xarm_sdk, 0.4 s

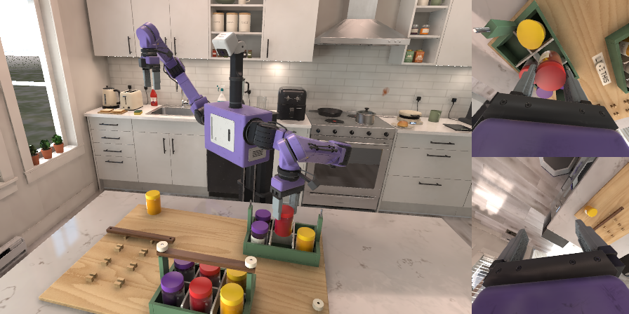R 386 -173 1403, 0 0 -100, 0 100 0, 94. L 277 562 1090, 0 -1 -100, 100 -9 0, 55. Base. Camera 867 1063 1564, -57 -74 -36, -79 61 2
right.set_servo_cartesian([385.8, -173.1, 1402.6, -180.0, 0.1, -179.8])
right.set_gripper_position(850)
left.set_servo_cartesian([276.8, 561.7, 1089.6, -180.0, 0.3, 84.7])
left.set_gripper_position(496)
base.move(0.0, 0.0, 0.0)

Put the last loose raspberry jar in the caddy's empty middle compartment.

right.set_servo_cartesian([386.0, -174.2, 1402.3, -180.0, 0.1, -179.8])
left.set_servo_cartesian([277.4, 560.2, 1073.7, -180.0, 0.3, 84.6])
left.set_gripper_position(405)
